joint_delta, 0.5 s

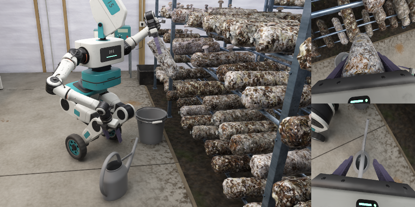R joints 54 60 -78 88 -84 64 -80, 429 -287 392, -6 37 -93, 99 17 0, 80. L joints 147 55 -104 117 -65 100 94, 383 252 847, 33 7 -94, 55 -83 13, 103. Torso joints 14. Camera 1472 -1329 1205, -54 76 -37, 81 58 2

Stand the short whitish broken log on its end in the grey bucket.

R500500500500500499500500 L426562490560554465376490
